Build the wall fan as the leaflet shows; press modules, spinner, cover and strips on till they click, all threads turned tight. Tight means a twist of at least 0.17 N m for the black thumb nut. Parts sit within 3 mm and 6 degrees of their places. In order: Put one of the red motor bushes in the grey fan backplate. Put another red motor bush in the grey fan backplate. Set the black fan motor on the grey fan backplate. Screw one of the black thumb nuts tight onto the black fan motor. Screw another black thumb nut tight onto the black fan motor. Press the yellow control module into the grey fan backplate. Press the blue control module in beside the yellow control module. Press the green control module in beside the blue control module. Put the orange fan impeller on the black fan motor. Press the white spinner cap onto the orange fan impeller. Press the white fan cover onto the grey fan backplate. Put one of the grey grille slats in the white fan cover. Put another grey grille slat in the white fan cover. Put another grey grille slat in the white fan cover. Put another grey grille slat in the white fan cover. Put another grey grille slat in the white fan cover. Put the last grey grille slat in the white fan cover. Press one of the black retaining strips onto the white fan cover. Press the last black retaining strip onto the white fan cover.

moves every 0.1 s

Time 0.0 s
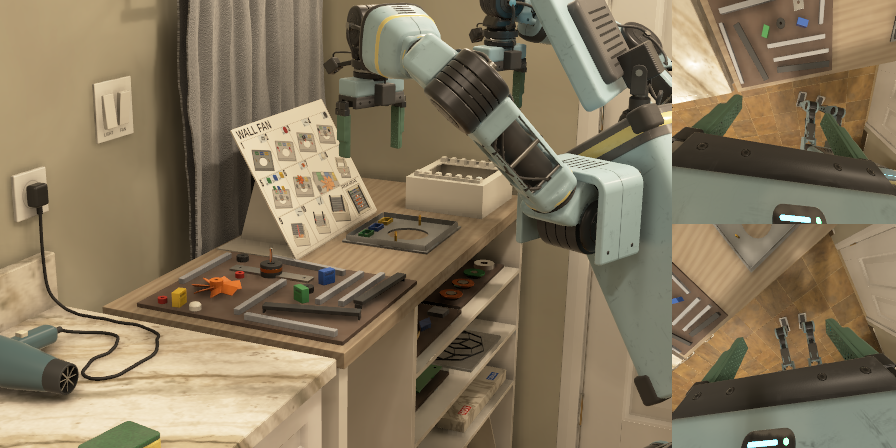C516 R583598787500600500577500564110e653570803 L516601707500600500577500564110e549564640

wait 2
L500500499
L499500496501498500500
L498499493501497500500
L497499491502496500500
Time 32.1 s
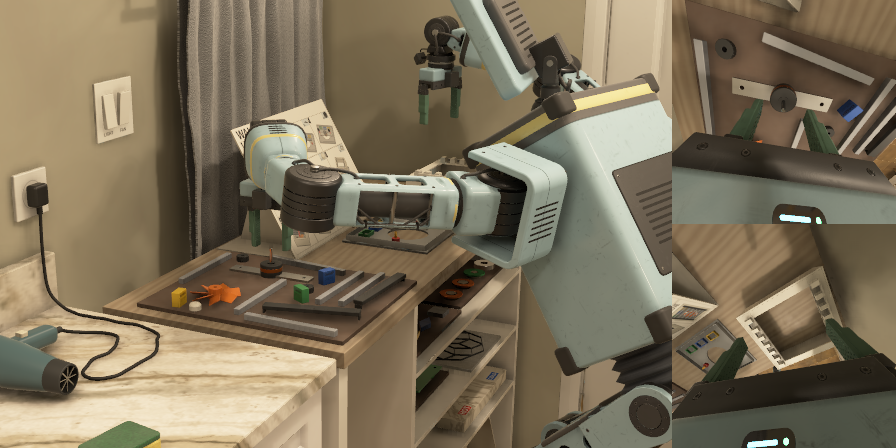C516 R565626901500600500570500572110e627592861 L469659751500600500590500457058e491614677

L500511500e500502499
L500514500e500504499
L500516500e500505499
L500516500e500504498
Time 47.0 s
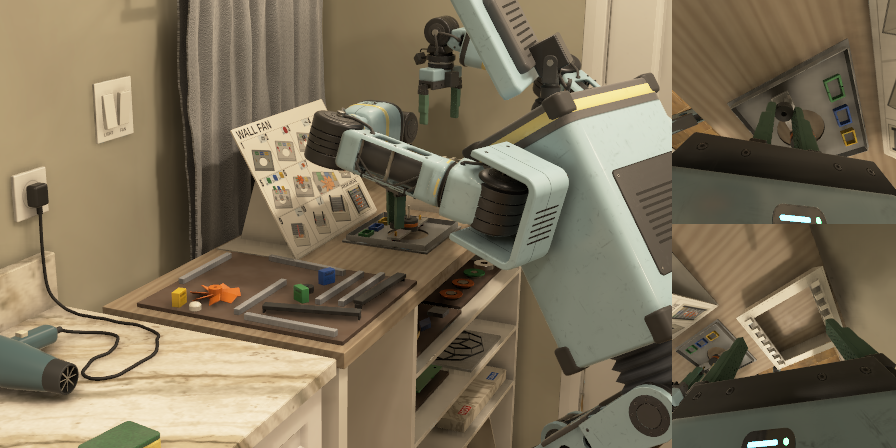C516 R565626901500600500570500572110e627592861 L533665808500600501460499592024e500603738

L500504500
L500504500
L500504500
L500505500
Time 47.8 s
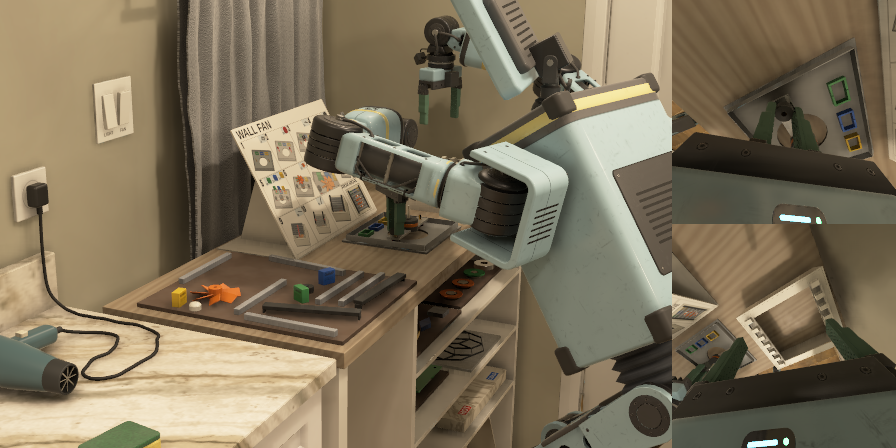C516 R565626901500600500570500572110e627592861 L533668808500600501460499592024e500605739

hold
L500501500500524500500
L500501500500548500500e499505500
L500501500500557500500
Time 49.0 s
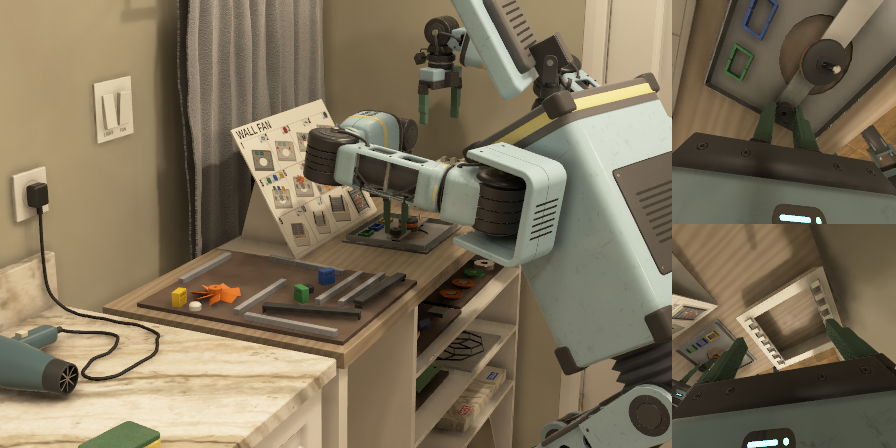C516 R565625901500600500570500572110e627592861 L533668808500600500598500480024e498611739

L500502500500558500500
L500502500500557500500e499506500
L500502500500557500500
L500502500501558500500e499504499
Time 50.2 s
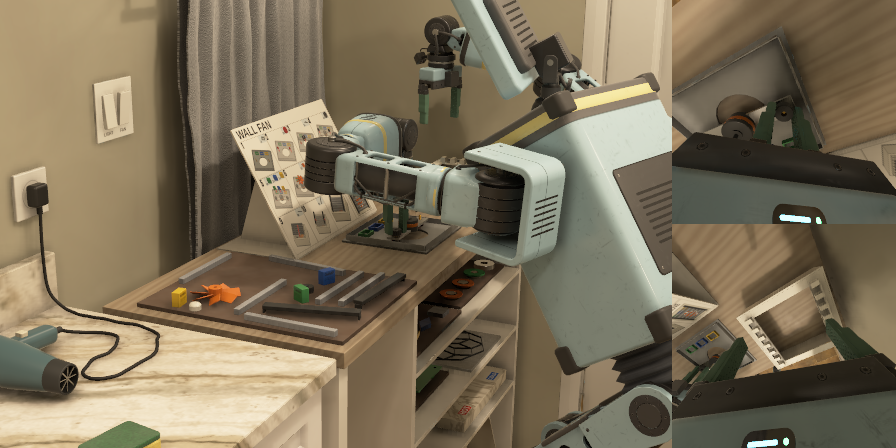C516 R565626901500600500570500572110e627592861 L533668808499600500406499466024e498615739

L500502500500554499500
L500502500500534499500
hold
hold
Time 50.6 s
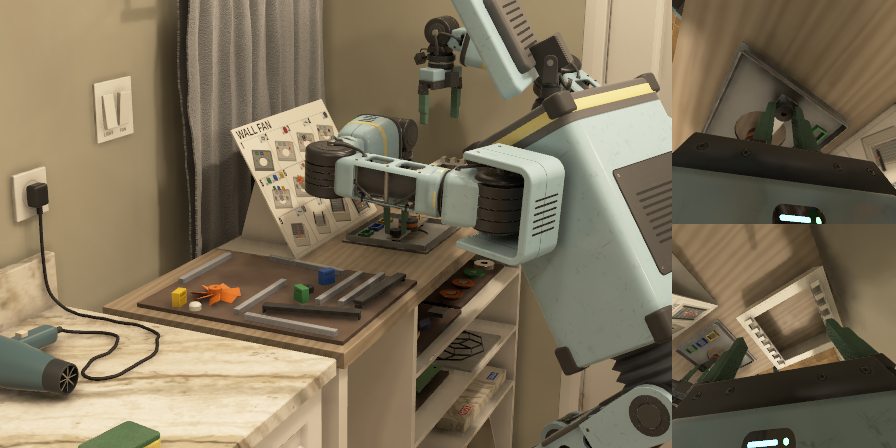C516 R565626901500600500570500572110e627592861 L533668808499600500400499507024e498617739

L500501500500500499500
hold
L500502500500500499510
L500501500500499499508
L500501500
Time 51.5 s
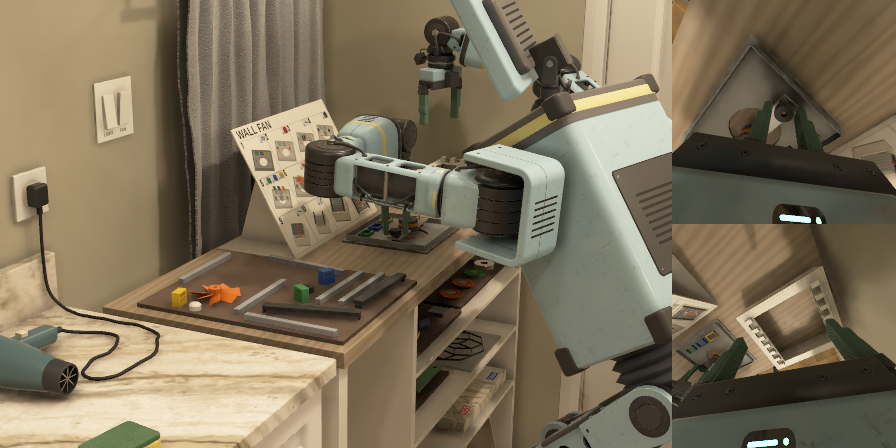C516 R565626901500600500570500572110e627592861 L533668808500600500402500482032e498617739

L500499500500444500500e500495499
L500500500499442500500
L500500500499441500500
L501501500499441500500e501495501
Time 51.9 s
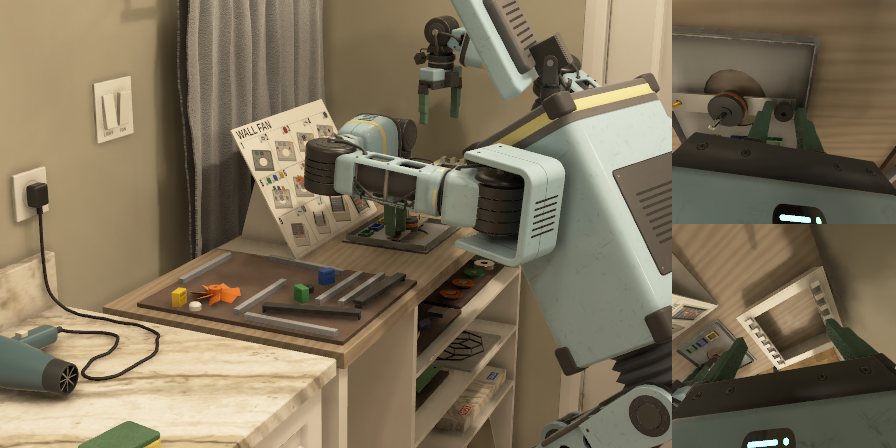C516 R565626901500600500570500572110e627592861 L533668808500600500451500413032e498616739

L500500500500441500500
L500499500500441500500
L500500500499442500500e501496501
L500500500499442500500
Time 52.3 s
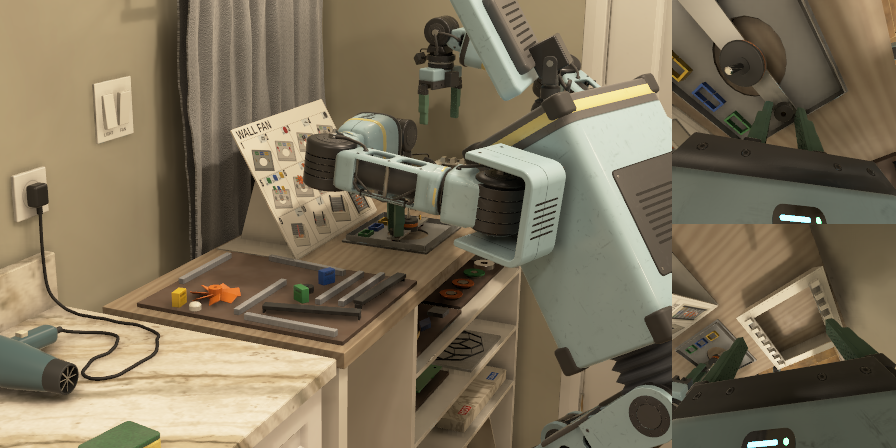C516 R565626901500600500570500572110e627592861 L533668808500600500536500407032e498613739

L500500500499442500500
L500500500499441500500e501496501
L500500500500441500500
L500499500500441500500e501493500
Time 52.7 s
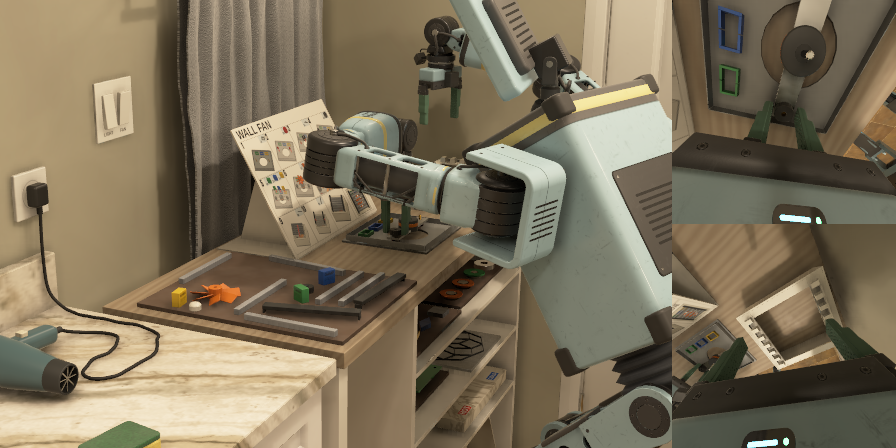C516 R565626901500600500570500572110e627592861 L534668808500600500595500469032e498612739

L500500500499442500500
L500500500499442500500
L500501500500441500500e501496501
L500500500500441500500
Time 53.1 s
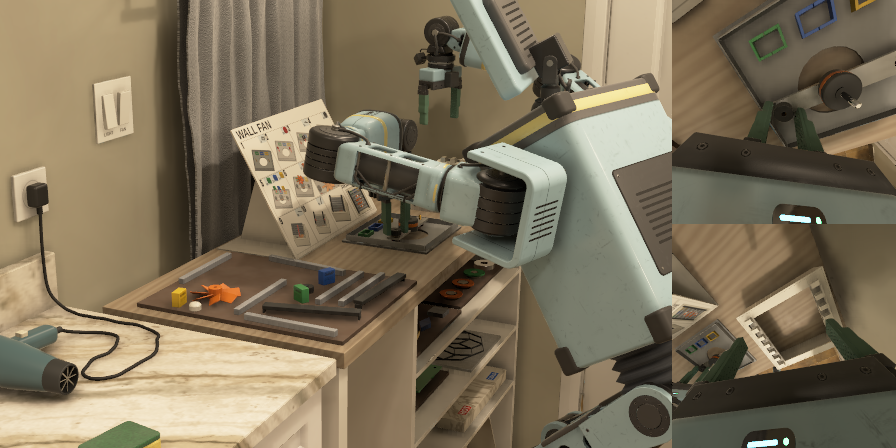C516 R565626901500600500570500572110e627592861 L533668808500600500584500554032e499610739

L500499500500442500500e502492500
L500499500499442500500
L500500500499442500500
L500501500500441500500e501493499
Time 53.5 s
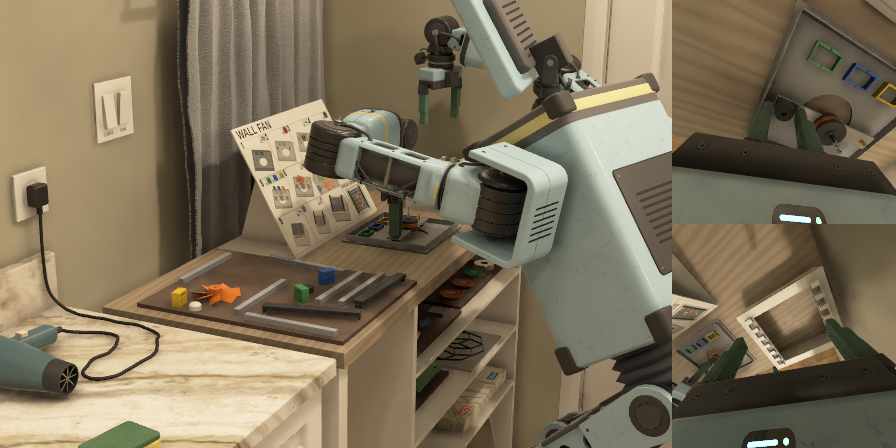C516 R565626901500600500570500572110e627592861 L534668808500600500513500599032e499607739

L500500500500441500500
L500499500500445500468
L500499500500466500500
L499500500500488500500
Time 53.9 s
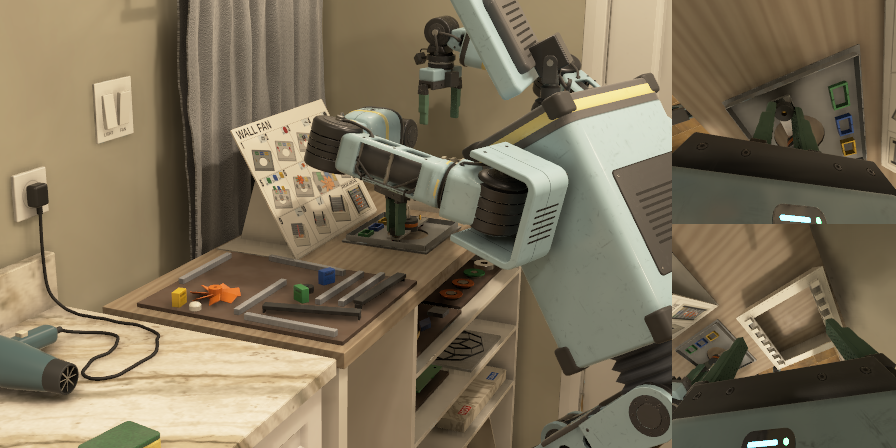C516 R565626901500600500570500572110e627592861 L534668808500600500451500587023e500605739

hold
L500500500500504500500e501496500
L500500500500525500500
L500501500500547500500
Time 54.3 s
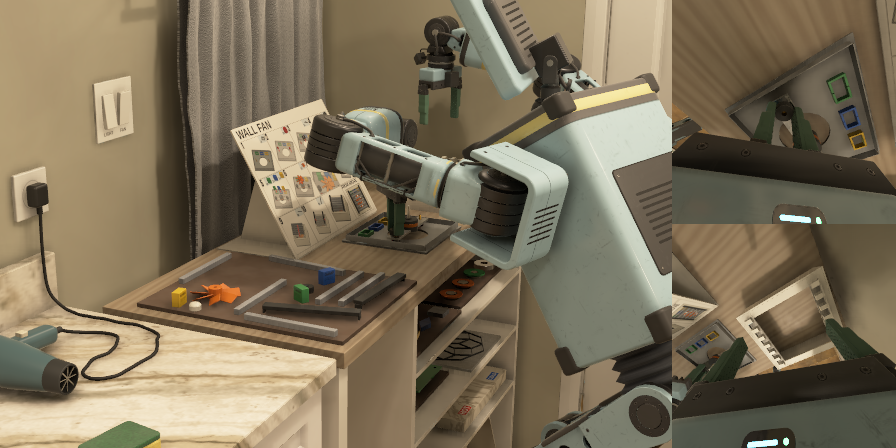C516 R565626901500600500570500572110e627592861 L534668808500600500475500597023e500605739

L500501500501557500500e498506499
L500501500501558500500
L500501500501558500500
L500501500501559500500e498507500
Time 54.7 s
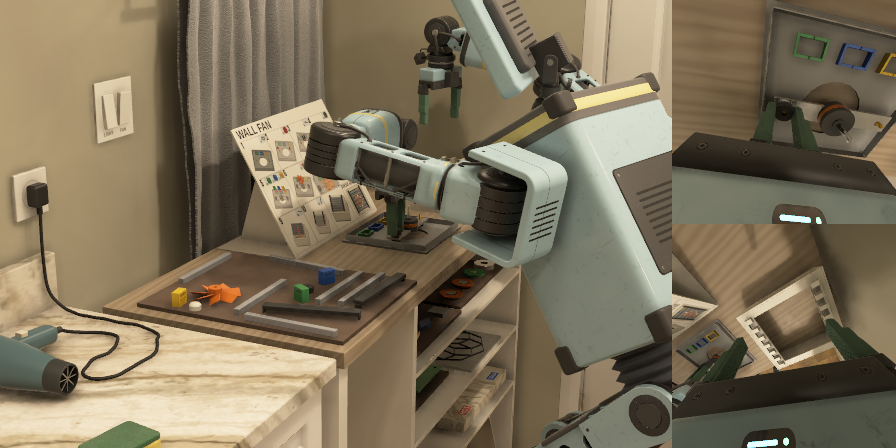C516 R565626901500600500570500572110e627592861 L533668808500600500558500581023e499608739

L500501500501559500500
L500501500501559500500
L500501500501559499500e499505500
L500501500501559499500
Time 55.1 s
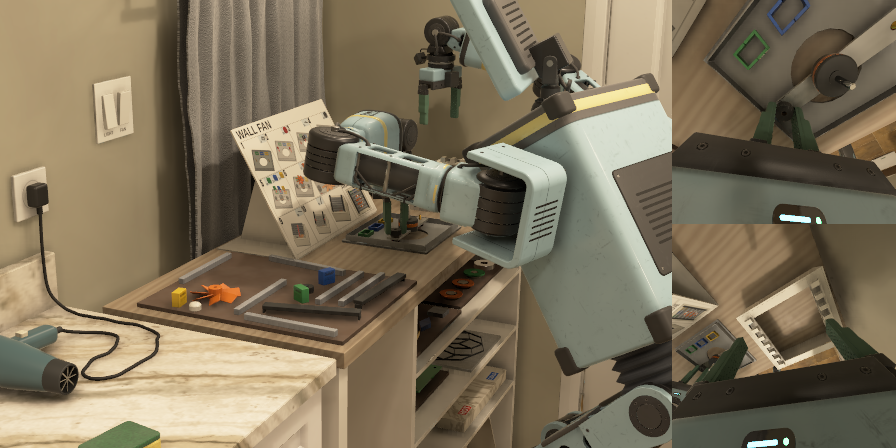C516 R565626901500600500570500572110e627592861 L533668808500600500600500507023e499610739

L500501500501559499500
L500501500500559499500e500504501
L501501500500559500500
L501501500501559500500
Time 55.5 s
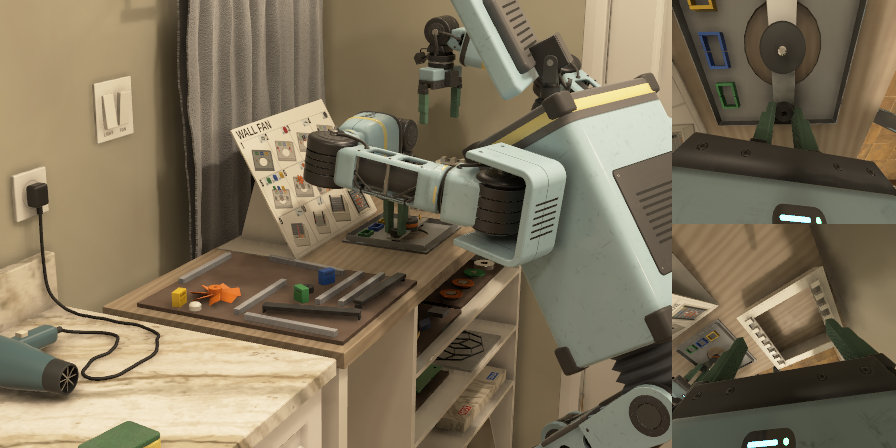C516 R565626901500600500570500572110e627592861 L533668808499600500568500427023e498612739

L500501500500559499500e500504501
L500501500500559499500
L500501500501559500500
L500501500501558500500e500504501
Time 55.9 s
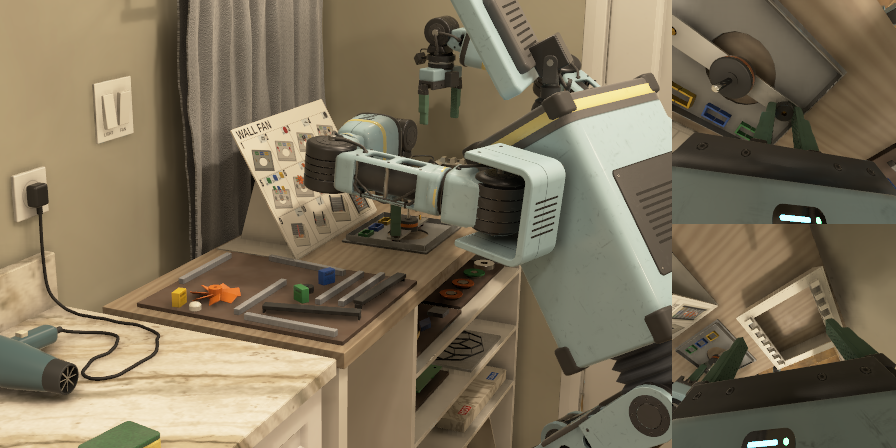C516 R565626901500600500570500572110e627592861 L533668808500600500487500401023e498615739

L500501500500559500500
L500501500501559500500e500501500
L500501500501559499500
L500501500501559500500
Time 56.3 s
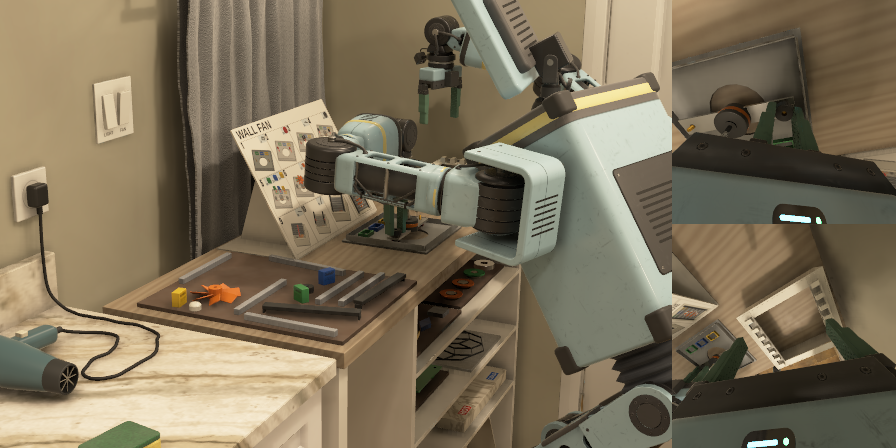C516 R565626901500600500570500572110e627591861 L533668808500600500415500447023e498615739

L500501500501559500500
L500501500501555499500e499503499
L500501500500534499500
L500501500500512499500
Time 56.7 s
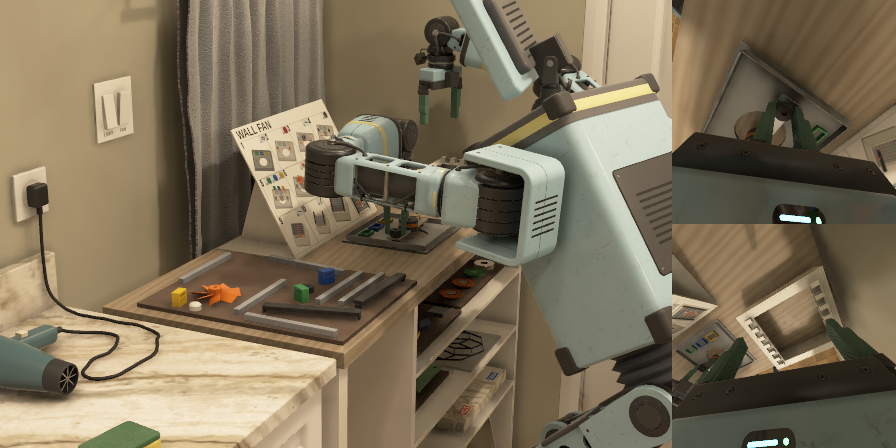C516 R565626901500600500570500572110e627592861 L533668808500600500400500508023e498617739

hold
L500501500500500500500
hold
L500501500500500500510
L500501500500500500509
hold
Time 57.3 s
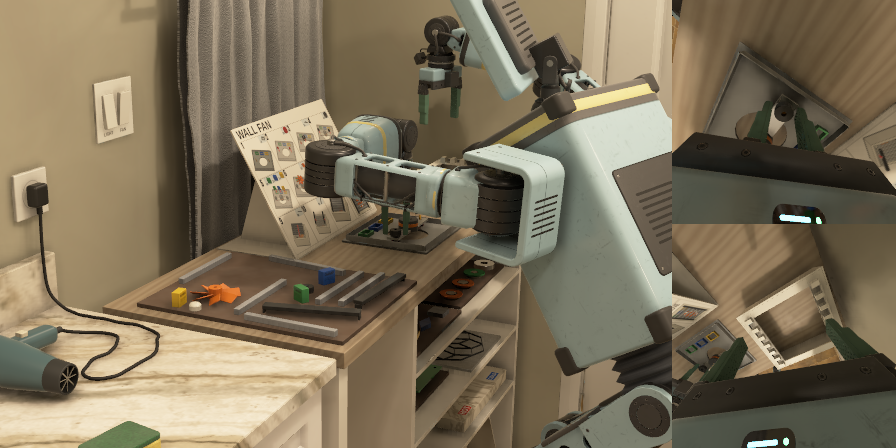C516 R565626901500600500570500572110e627592861 L533669808500600500400500509032e498617739

hold
L500499500500495500500
L500499500500475500500
L500499500500453500500e500495499
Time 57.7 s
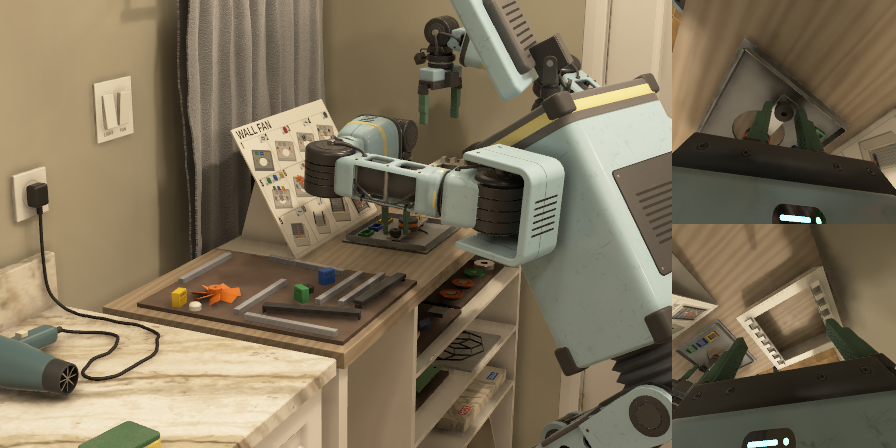C516 R565626901500600500570500572110e627592861 L533669808500600500400500493032e498617739

L500499500500443500500
L500499500500441500500
L500501500499441500500e500498500
L500500500499442500500
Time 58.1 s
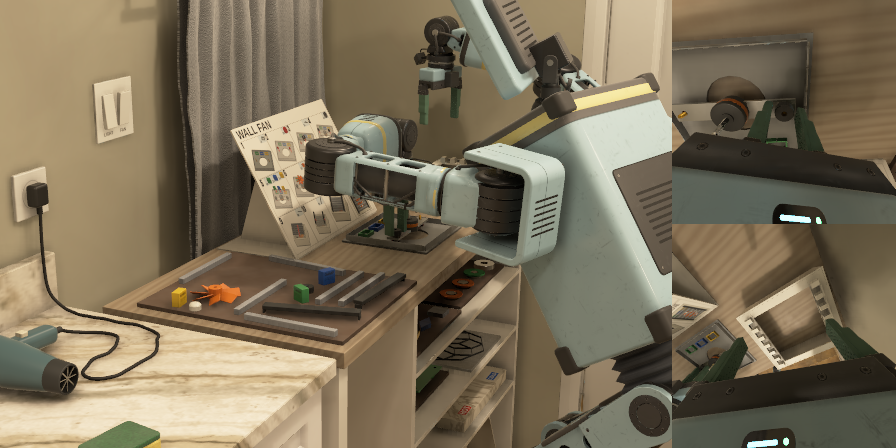C516 R565626901500600500570500572110e627592861 L533668808500600500441500419032e498615739

L500499500500442500500e500494499
L500499500500441500500
L500500500499441500500
L500501500499441500500e501496501
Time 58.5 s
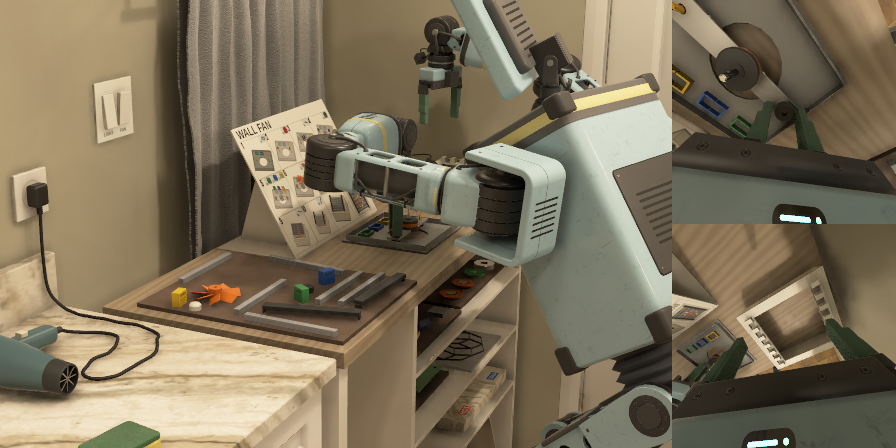C516 R565626901500600500570500572110e627592861 L533668808500600500525500403032e498614739

L500500500500442500500
L500500500500442500500
L500500500500441500500e501496501
L500500500499441500500
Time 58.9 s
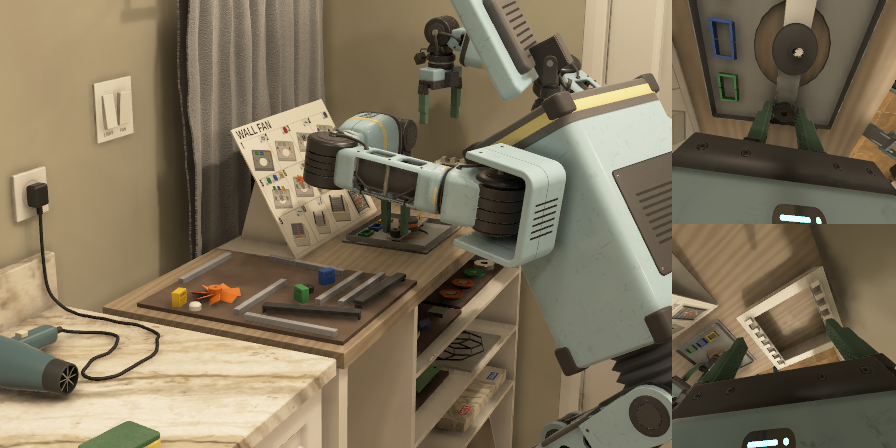C516 R565626901500600500570500572110e627592861 L533668808500600500591500458032e498612739

L500500500499442500500e501493500
L500500500500441500500
L500499500500441500500
L500500500499442500500e500494500
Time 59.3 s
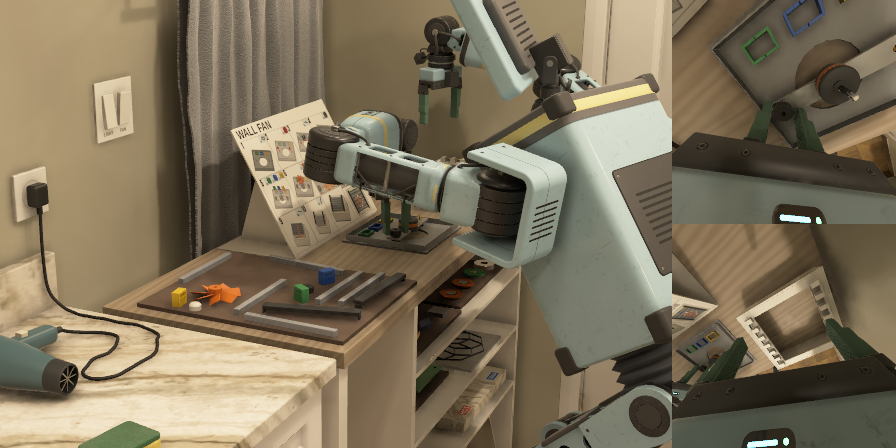C516 R565626901500600500570500572110e627592861 L534668808500600500590500543032e498610739

L500500500499441500500
L500500500500441500500e501493499
L500500500500441500500
L500500500500442500500e501493499
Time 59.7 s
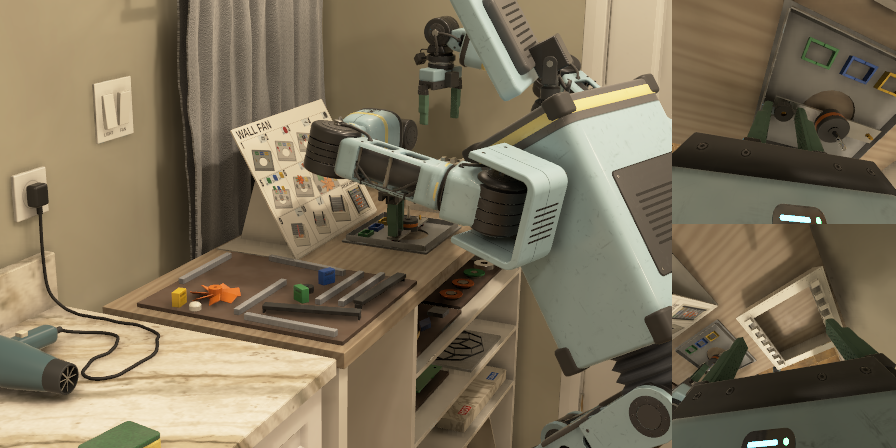C516 R565626901500600500570500572110e627592861 L533668808500600500524500597032e499607739

L500500500500442500500
L500500500500445500468
L500500500500466500500e501495500
L500500500500488500500
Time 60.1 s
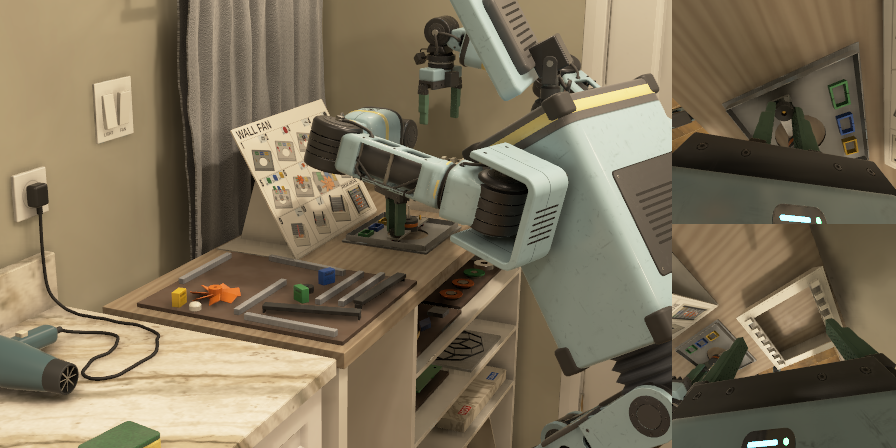C516 R565626901500600500569500572110e627592861 L533668808500600500453500588023e500605739

L500500500500498500500
L500500500500504500500
L500500500500525500500
L500500500500547500500
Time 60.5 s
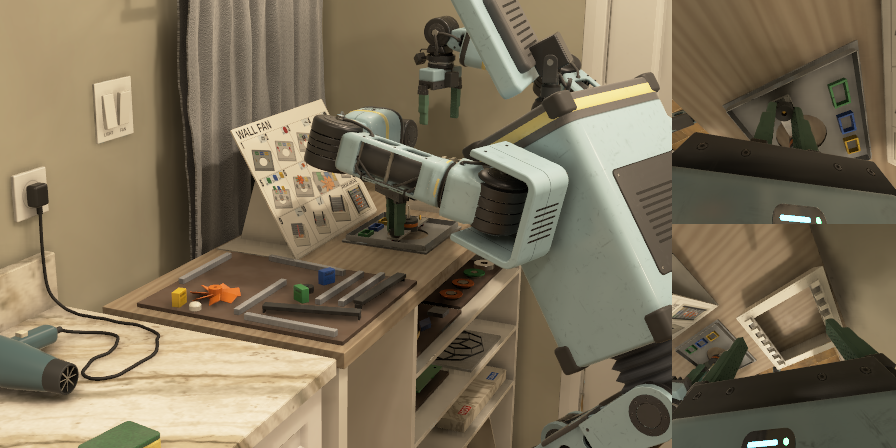C516 R565626901500600500570500572110e627592861 L533668808500600500466500594022e499605739

L500500500500556500500e499505500
L500500500500558500500
L500500500501559500500
L500500500501559499500e499506501
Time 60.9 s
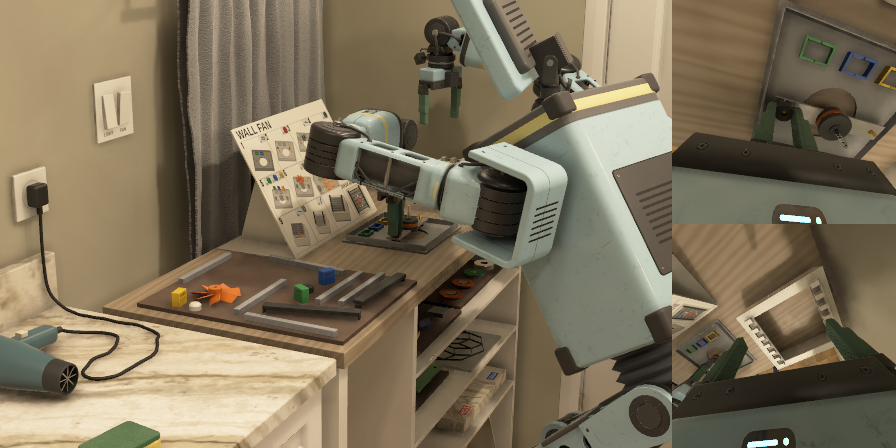C516 R565626901500600500570500572110e627592861 L533668808499600500549500587022e499608739

L500500500500559499500
L500500500501559500500e499505500
L501500500501559499500
L501500500500559499500e499503499
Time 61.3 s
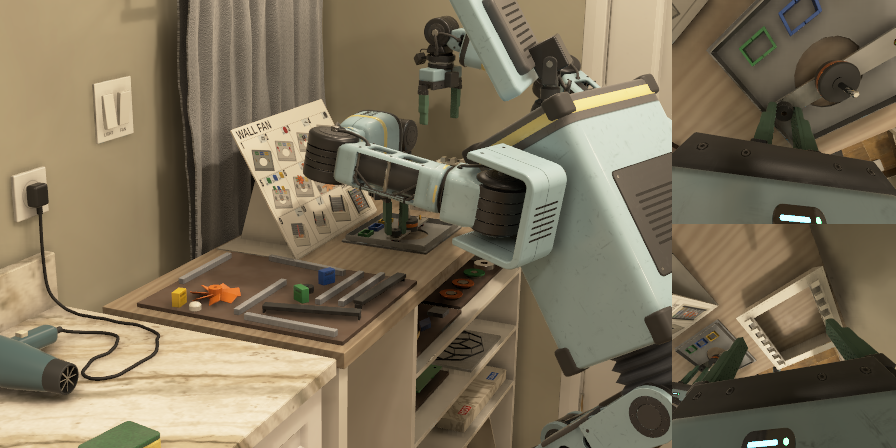C516 R565626901500600500570500572110e627592861 L533668808500600500598500518022e498611739

L501500500500559500500
L501501500500559500500
L500500501500559499500e499504499
L500500500500558499500
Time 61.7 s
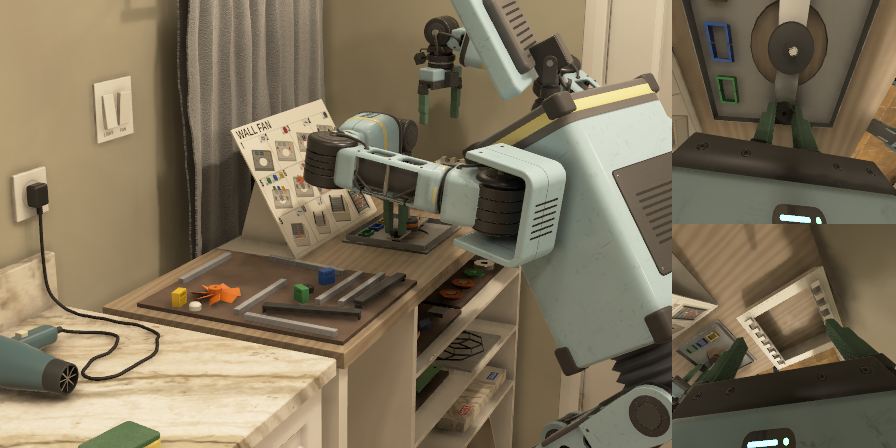C516 R565626901500600500570500572110e627592861 L533668808500600500576500435022e498612739

L500501500501559500500
L500501500501559500500e499504499
L500501500501559500500
L500501500501559500500
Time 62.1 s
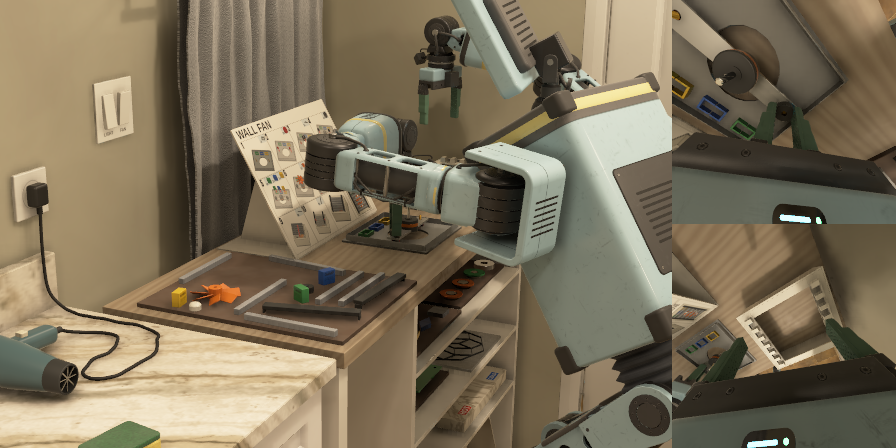C516 R565626901500600500570500572110e627591861 L533669808500600500497500400022e498614739

L500501500501558499500e499503499
L500501500501559499500
L500501500501559500500
L500501500501559500500e499504499
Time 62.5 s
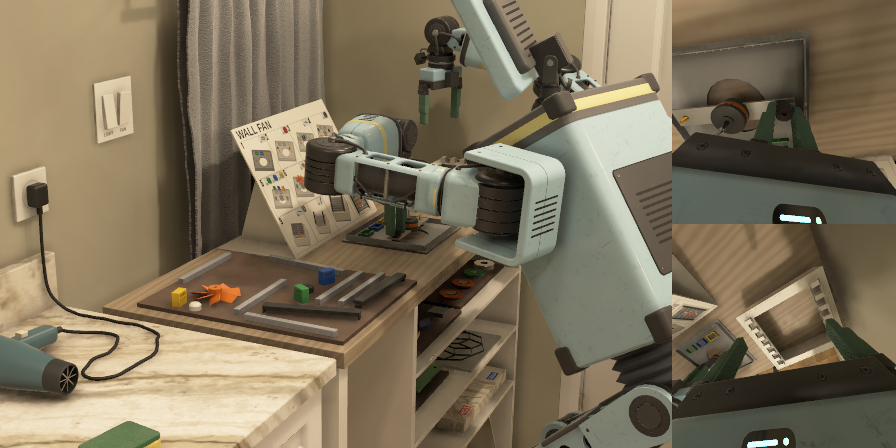C516 R565626901500600500570500572110e627592861 L533669808500600500421500438022e498616739

L500501500501559499500
L500501500500554499500
L500501500500534500500e500501500
L500500500500513499500
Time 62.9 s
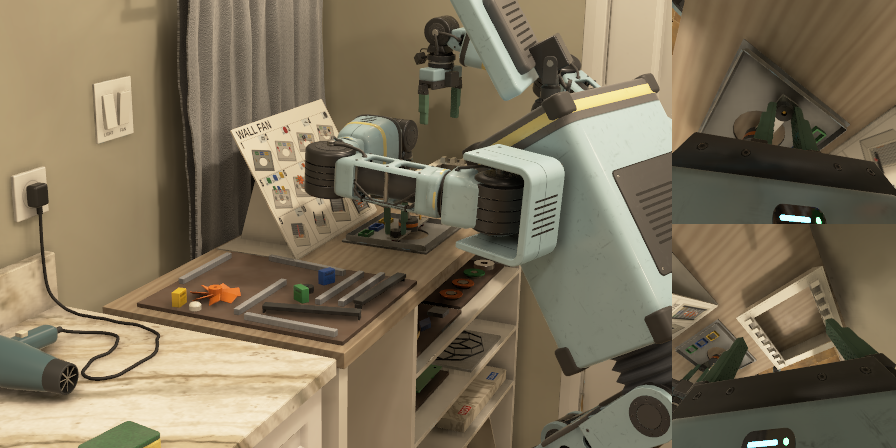C516 R565625901500600500570500572110e627592861 L533669808499600500400499506022e498617739

hold
hold
L500500500500500500510
hold
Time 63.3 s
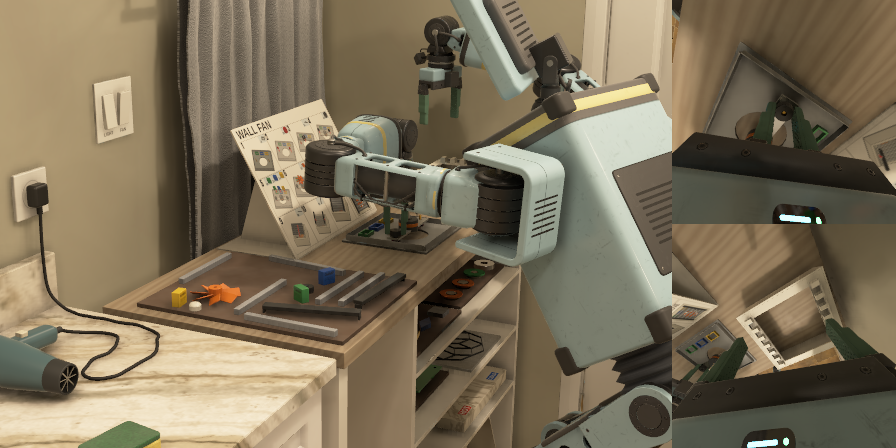C516 R565626901500600500570500572110e627592861 L533669808499600500400499509031e498617739

hold
L500500500500499499500
L500500500500495499500
L500500500500475500500
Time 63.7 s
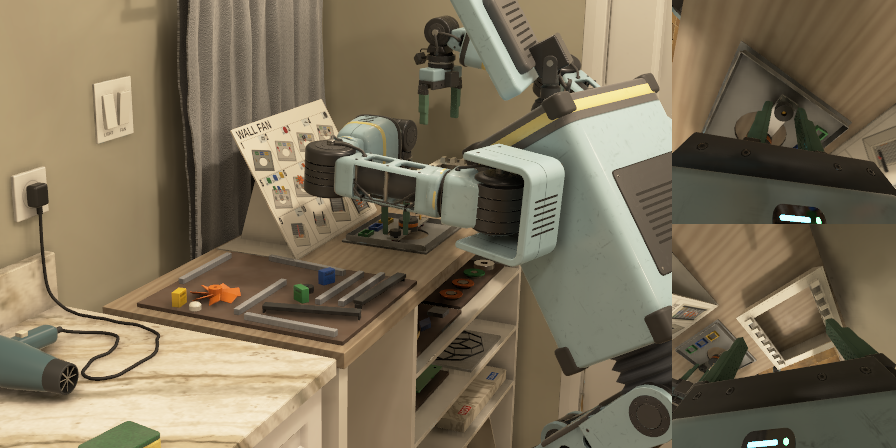C516 R565626901500600500570500572110e627592861 L533669808500600500400500506032e498617739

L500500500500454500500e501496501
L500500500500444500500
L500500500499442500500
L500501500499441500500e500498500
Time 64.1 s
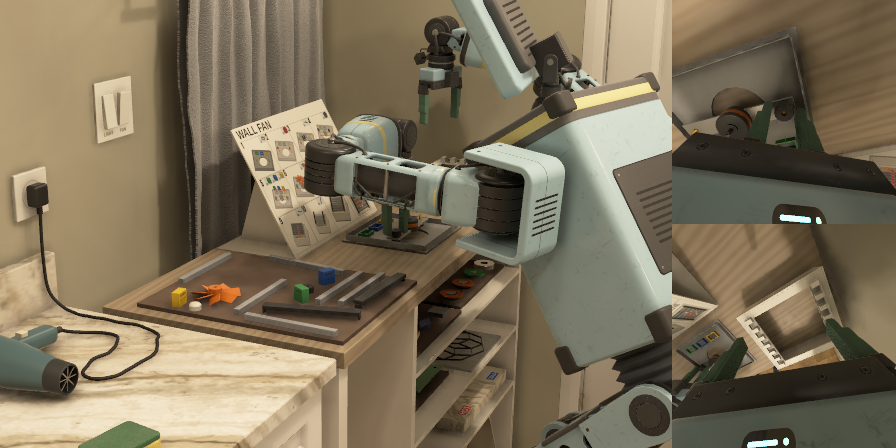C516 R565626901500600500570500572110e627592861 L533669808500600500424500435032e498616739

L500500500500441500500
L500499500500441500500e500494499
L500499500499441500500
L500500500499441500500
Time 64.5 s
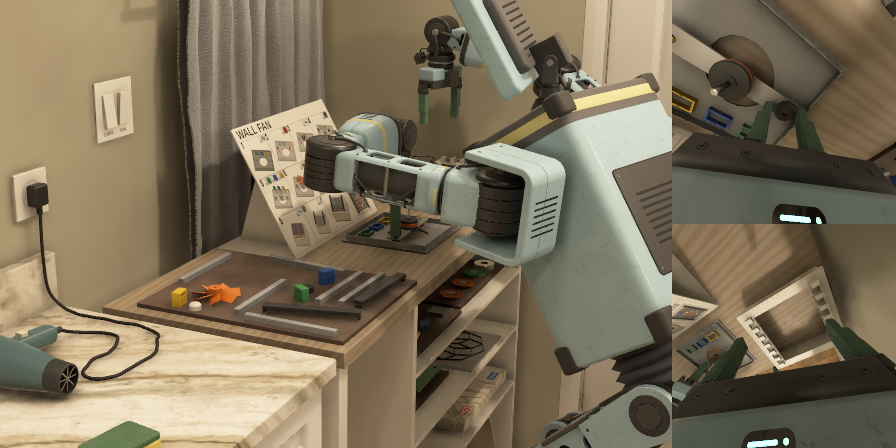C516 R565625901500600500570500572110e627592861 L533668808500600500503500400032e498614739

L501501500499441500500e501496501
L500500500499441500500
L500499500500442500500e500494499
L500500500500442500500
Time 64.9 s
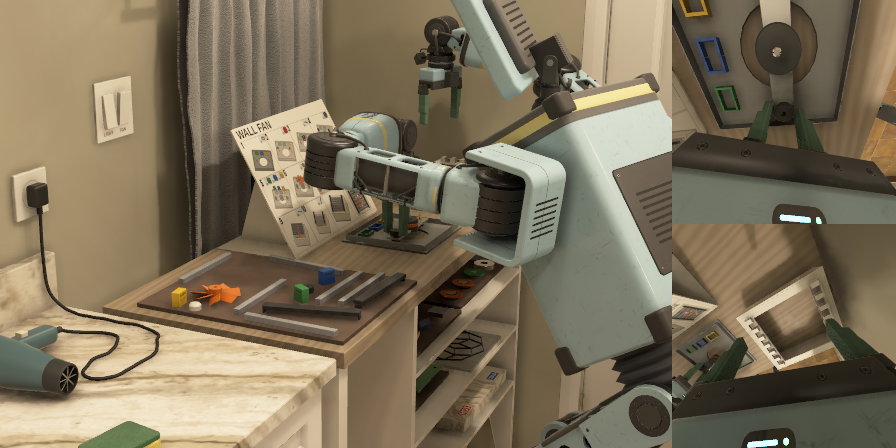C516 R565626901500600500570500572110e627592861 L534669808500600500579500439032e498612739

L500500500499441500500
L500500500499441500500e501494500
L500500500499441500500
L500500500500441500500
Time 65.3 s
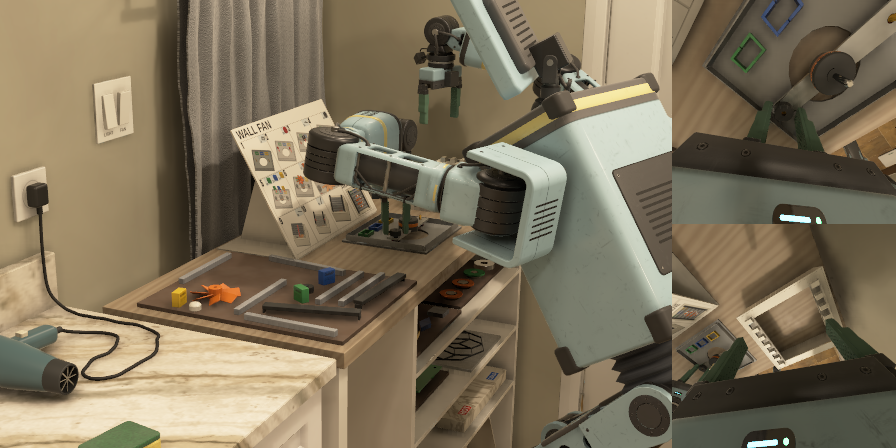C516 R565625901500600500570500572110e627592861 L533668808500600500597500523032e499610739

L500501500500441500500e500494500
L500500500500441500500
L500499500500441500500
L500500500499442500500e501493499
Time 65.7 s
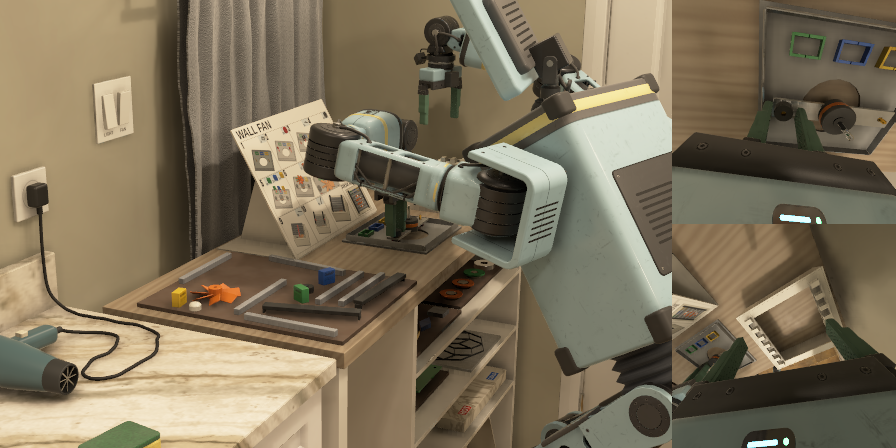C516 R565626901500600500570500572110e627592861 L534669808500600500544500590032e499609739

L500500500499442500500
L500499500500441500500e502491500
L500500500500445500468
L500500500500466500500
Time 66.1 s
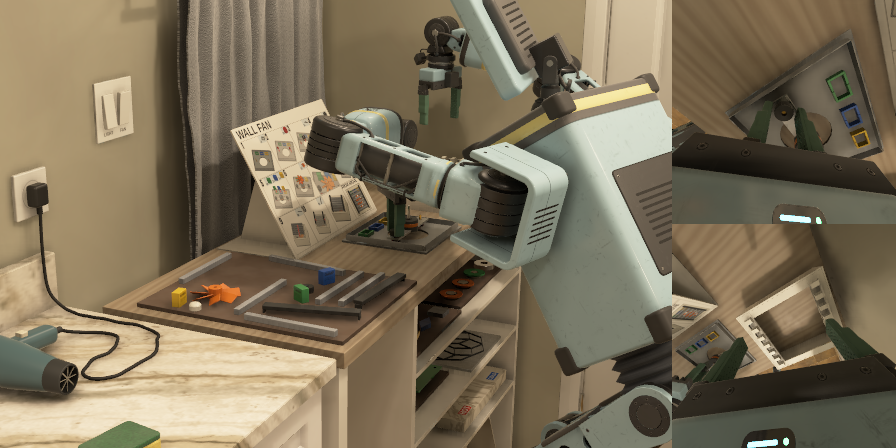C516 R565626901500600500570500572110e627592861 L534669808500600500461500592030e500605739

L500500500500488500500
L500500500500498500500
L500500500500504500500
L500501500500525500500
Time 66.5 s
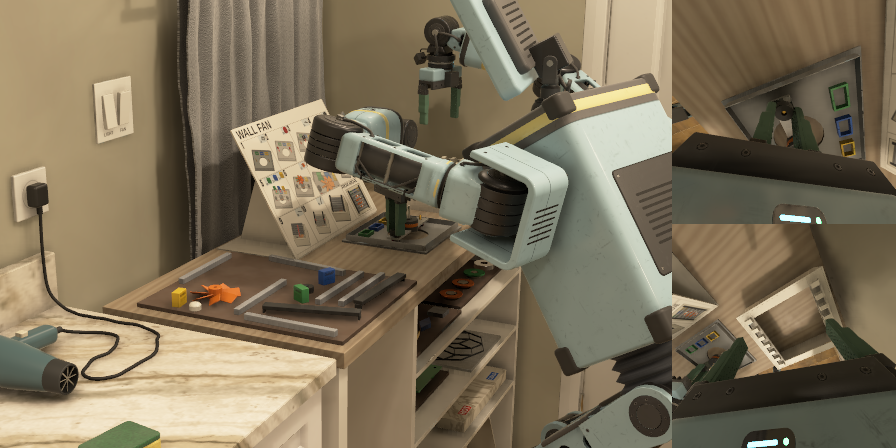C516 R565626901500600500570500572110e627592861 L534669808500600500453500588024e500605739

L500501500500547500500e498504498
L500501500501556500500
L500501500501559500500
L500501500501559500500e498507499
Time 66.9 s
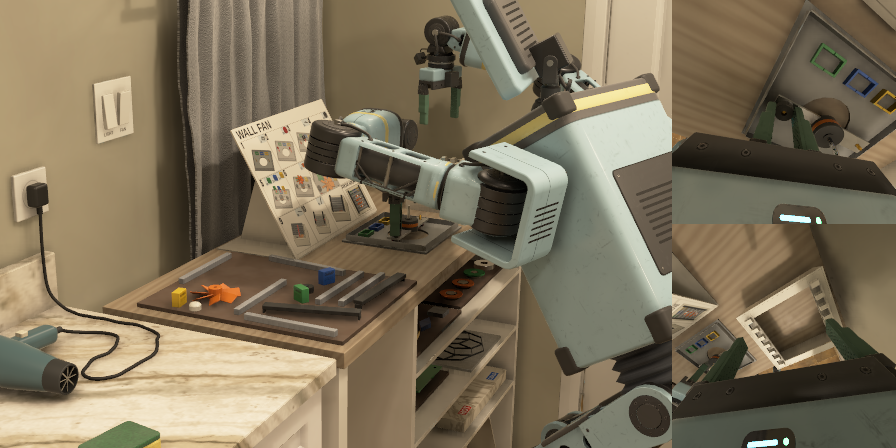C516 R565626901500600500570500572110e627592861 L534669808500600500529500596024e499608739

L500501500501559499500
L500501500501559499500e498504498
L500501500501558499500
L500501500501558499500
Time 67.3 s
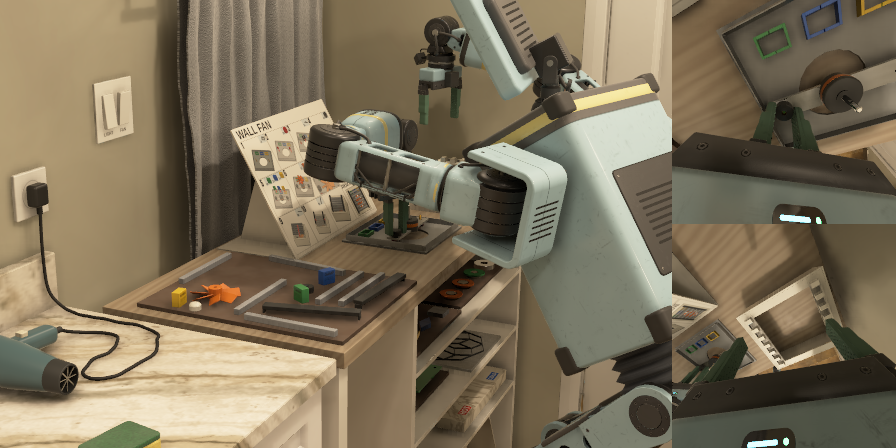C516 R565626901500600500570500572110e627592861 L533669808500600500592501539024e499610739

L500501500501559499500e499506500
L500501500501559499500
L500501500500559499500
L500501500500559500500e500504501
